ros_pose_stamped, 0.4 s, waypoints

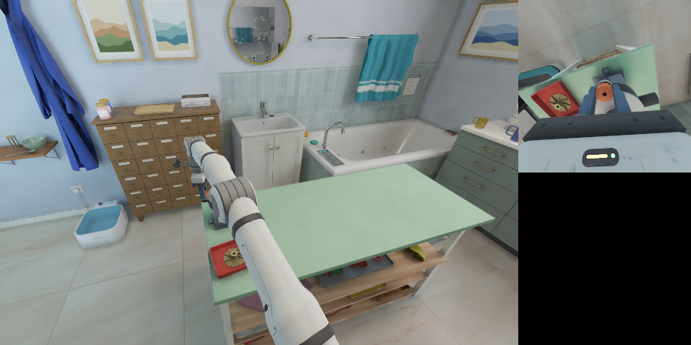R 783 207 998, -1 0 -100, 99 -16 -1, 29. Camera 11 131 1598, 81 -17 -55, -21 -98 0
pose: {position: {x: 0.7829, y: 0.2075, z: 0.9980}, orientation: {x: -0.763, y: -0.646, z: 0.001, w: 0.003}}
gripper: {position: 0.0288}

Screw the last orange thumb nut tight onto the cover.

pose: {position: {x: 0.7822, y: 0.2078, z: 0.9986}, orientation: {x: -0.968, y: -0.252, z: 0.003, w: 0.000}}
gripper: {position: 0.0210}
